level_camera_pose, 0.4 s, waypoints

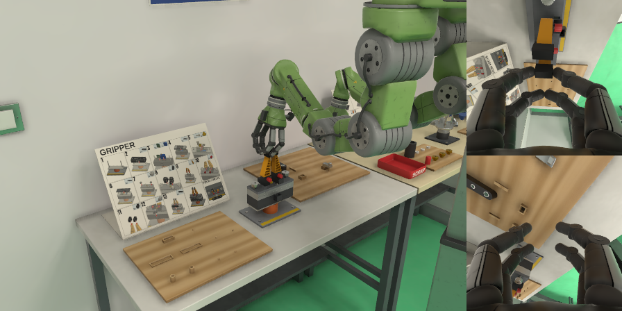R 353 590 1466, -19 98 -4, 91 16 -38, 34, tips 19 -25 146, 18 25 147, -18 25 146, -18 -25 146. L 93 522 1243, -24 96 -12, 59 4 -81, 23, tips 18 19 146, 18 -21 146, -18 -6 142, -18 8 142. Base. Camera 762, -1 40 92, 100 2 0
R588647616481598496591516462034t500500500i500500500m500500500r500500500 L523630561476596488559504419023t500500500i500500500m500500500r500500500 B500500500

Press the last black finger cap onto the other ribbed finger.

R597666632485598515592509538025t500500501i500498500m500500499r500500499 L523628561476596487559504419041t500510501i500493500m500481504r500517504
